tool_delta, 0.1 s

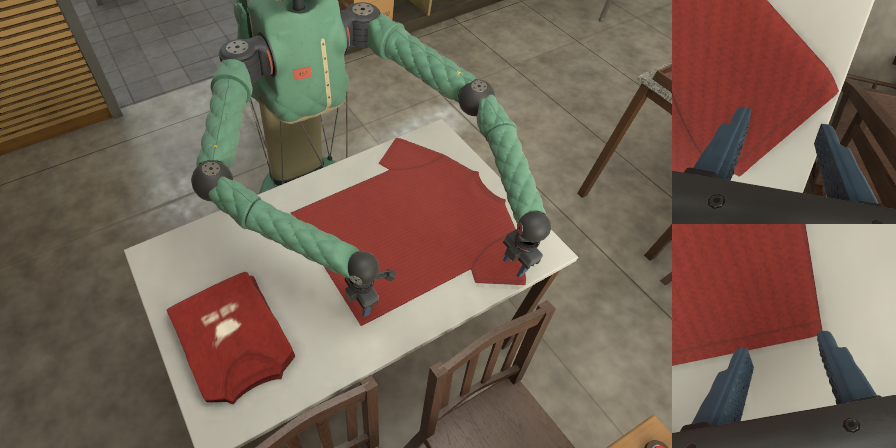R 57 1363 694, 0 100 0, 48 0 -88, 54. L 540 1363 824, 0 100 0, 48 0 -88, 54. Base. Camera 1430, -1 81 59, 100 1 0

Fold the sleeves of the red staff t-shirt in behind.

R500500505 L501499506500500500500
